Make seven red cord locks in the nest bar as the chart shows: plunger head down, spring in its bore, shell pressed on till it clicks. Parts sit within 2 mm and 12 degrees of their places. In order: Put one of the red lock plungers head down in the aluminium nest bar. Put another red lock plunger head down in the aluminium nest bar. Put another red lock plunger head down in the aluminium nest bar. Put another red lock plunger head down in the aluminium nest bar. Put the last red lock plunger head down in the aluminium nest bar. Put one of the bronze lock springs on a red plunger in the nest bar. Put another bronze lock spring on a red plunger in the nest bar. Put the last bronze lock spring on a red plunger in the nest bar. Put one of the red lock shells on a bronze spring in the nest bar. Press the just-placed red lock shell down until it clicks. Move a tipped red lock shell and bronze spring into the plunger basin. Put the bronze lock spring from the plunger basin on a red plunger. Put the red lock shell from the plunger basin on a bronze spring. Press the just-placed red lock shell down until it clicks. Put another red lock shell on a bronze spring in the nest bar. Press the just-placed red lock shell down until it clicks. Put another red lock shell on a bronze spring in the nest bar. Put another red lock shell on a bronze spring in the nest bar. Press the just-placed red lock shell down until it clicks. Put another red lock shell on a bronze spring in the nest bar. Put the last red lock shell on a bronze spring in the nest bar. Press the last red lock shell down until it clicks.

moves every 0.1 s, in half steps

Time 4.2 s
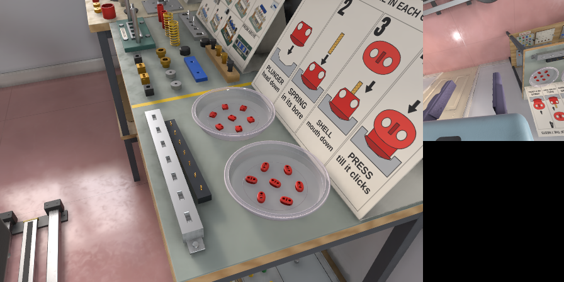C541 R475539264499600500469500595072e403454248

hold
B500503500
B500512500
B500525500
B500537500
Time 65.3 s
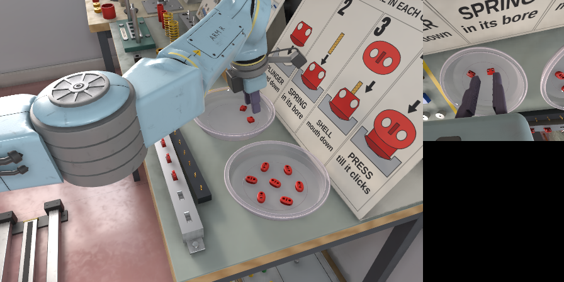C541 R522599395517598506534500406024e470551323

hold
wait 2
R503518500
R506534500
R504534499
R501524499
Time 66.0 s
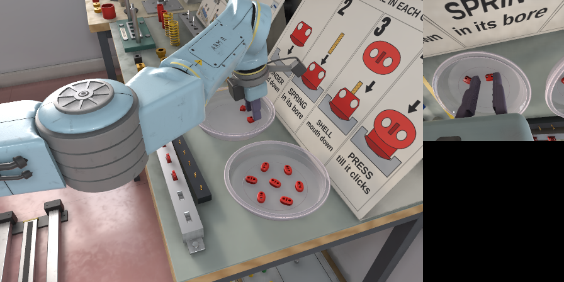C541 R523604395517598506534500406024e470554324

R500514500
R500508500
hold
hold
R500500500500500500486
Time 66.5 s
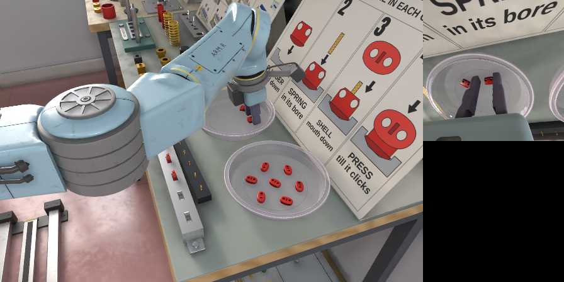C541 R523606395517598506534500406024e470555324

hold
hold
hold
hold
hold
R500492500500500500490
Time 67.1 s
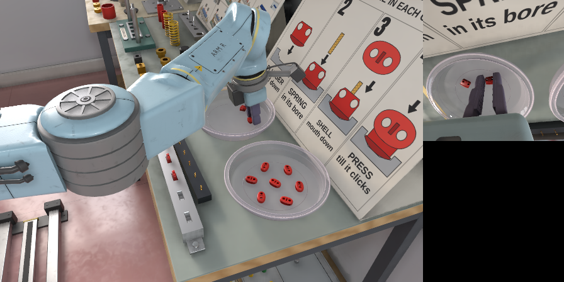C541 R523606395517598506534500406015e470555324

R500484500500500497500
R497478494505500486500
R494476489509500473500e507494438
R488474478511500469500e507498424
R483476472512500467500
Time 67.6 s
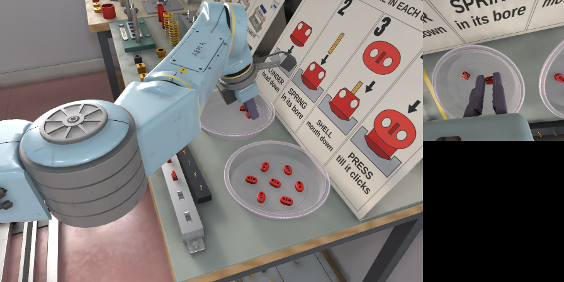C541 R521600392536592513534500406015e471553313

R477478461512502467500
R470482454511502466500
R467480448512500467500e493500415
R465482441512500467500e489508411
R464486437512500467500e484516410
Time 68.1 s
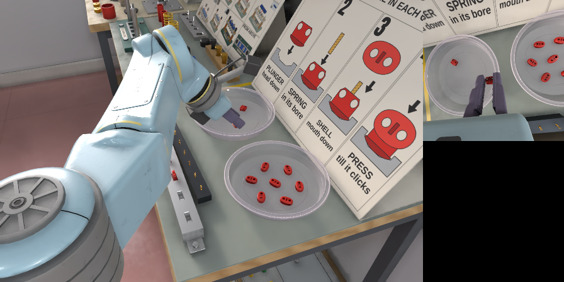C541 R512594378563574522533500406015e470552289

R459486436511500466500e482520415
R459490433509502467500
R459490433512502467500
R458496431512500467500e468554419
R461496431511500466500
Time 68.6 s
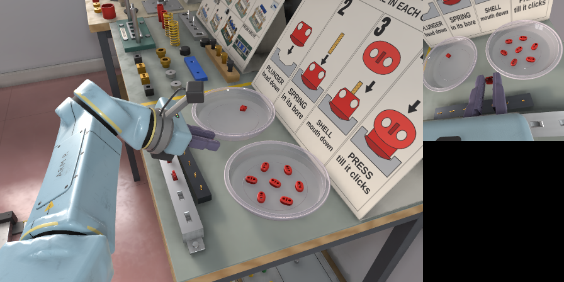C541 R501592359583549529533501405015e463560266

R464498437511502466500
R465500441511502466500
R468504444511500466500
R472506451511500466500
R475510459512502467500
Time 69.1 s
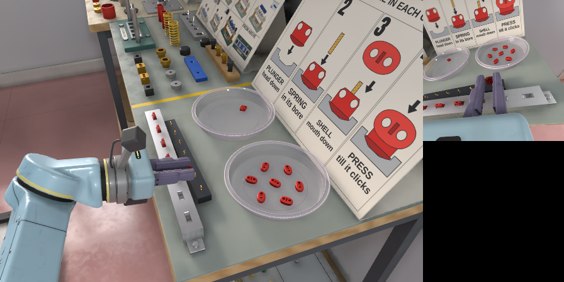C541 R491592345593517532532501405015e451576249

R481512468512502467500
R488514478511500466500
R491516486509500467500e484526490
R496514493505500480500e500502500
R499510499e507490504
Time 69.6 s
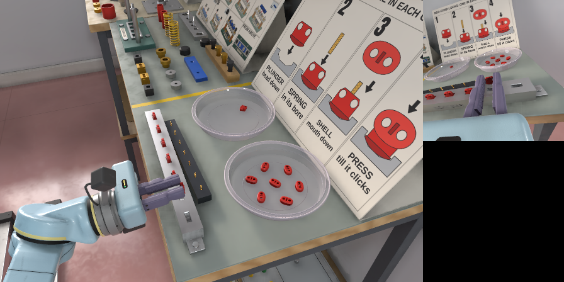C541 R489595340594491532532501405015e445585244

hold
R500502500500500500500
hold
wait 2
R497506500
R496510501
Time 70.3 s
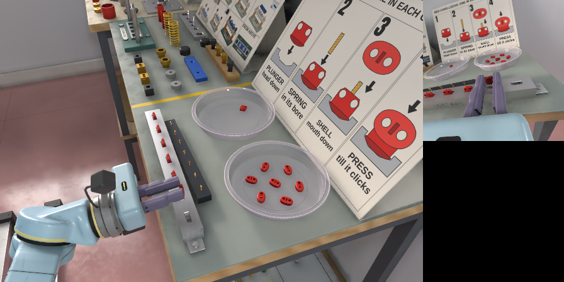C541 R488596340594491532532501405015e445585244

R497512500
R499510499
R500508500
R500506500
hold
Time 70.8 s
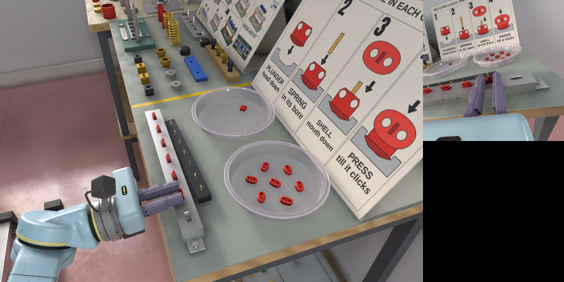C541 R488599340594491532532501405015e445586244

R500502500500500500510
R500500500500500500505
hold
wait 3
R501500499
hold
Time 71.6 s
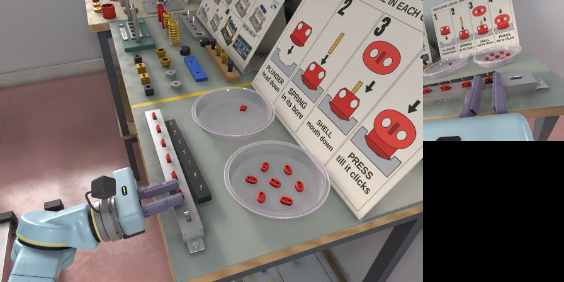C541 R488599340594491532532501405020e445586244

hold
hold
R500490500
R500480500500500503504
R501480504502500516500
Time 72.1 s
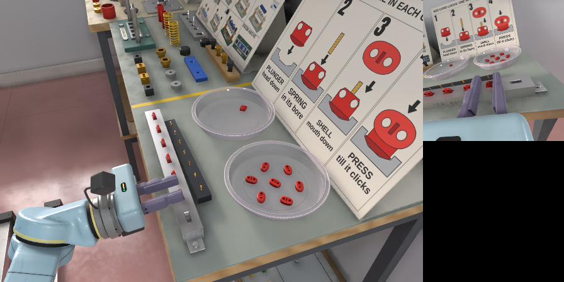C541 R488596340595493532532502405024e445585244

R504486510505500530500e511478503
R507490518505500535500
R512494525503500537500
R515496534505502538500
R518494539505504538500
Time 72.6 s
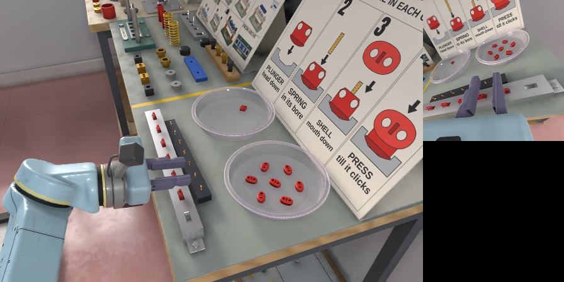C541 R491594345593520531529515405024e450581248

R521496548503504537500
R524498553503504537500e545466560
R525498558502506538500e546462567
R526498559501508537500
R528500563501508537500
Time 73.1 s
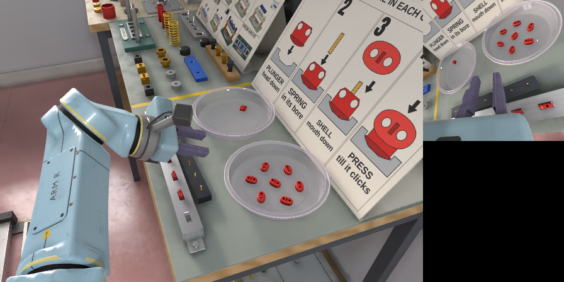C541 R498593361581553527515526405024e461573265

R528502566502508535500
R529502567502510535500
R528502569501510537500e527468582
R528502569501510537500e523470586
R529504567499512535500e518474587
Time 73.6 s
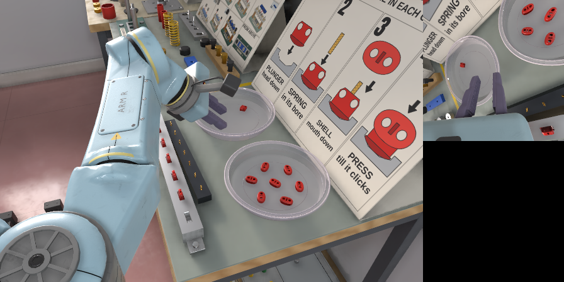C541 R506594380561577520496528404024e470563287

R528504563498512534500e513476582
R528504563498512534500e509480586
R526504559498514534500e504480585
R524508553496514533500e502480590
R521506548495514531500
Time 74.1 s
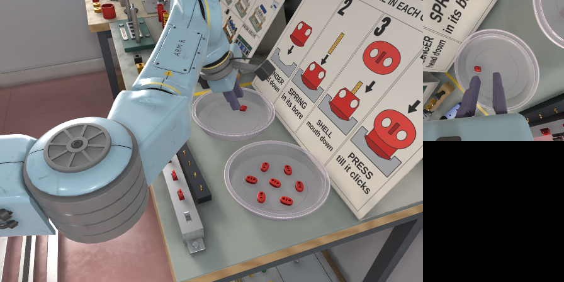C541 R514596396535593511476521405024e472557311

R518504542493514533500
R516508535493516533500
R513506529493516533500e486496589
R509506520492516531500
R506508511491514527500
